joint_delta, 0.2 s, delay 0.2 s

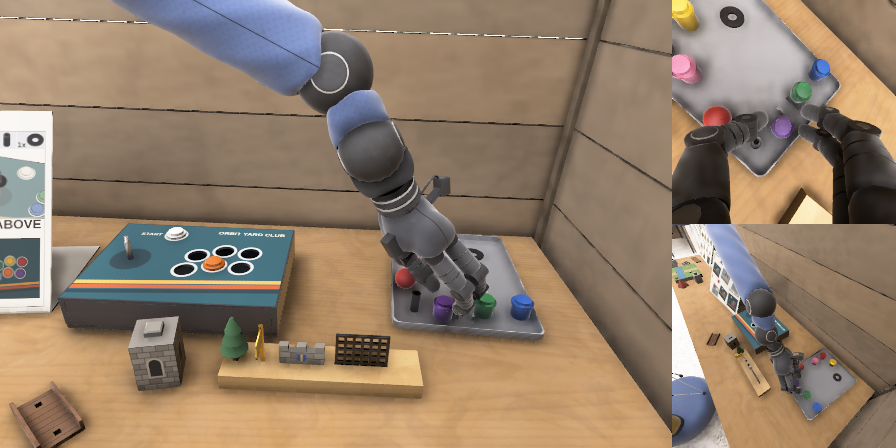R joints 87 32 118 108 35 -22 -36, 138 -966 53, -22 -47 -85, -98 12 18, 42, tips 0 -33 177, 15 31 178, -15 31 178. Torso joints 795. Base. Camera -149 -472 443, 65 -60 -47, -67 -75 3

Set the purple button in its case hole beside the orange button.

R497502510496491498503494t500504500i500496500m500495500 B500500500
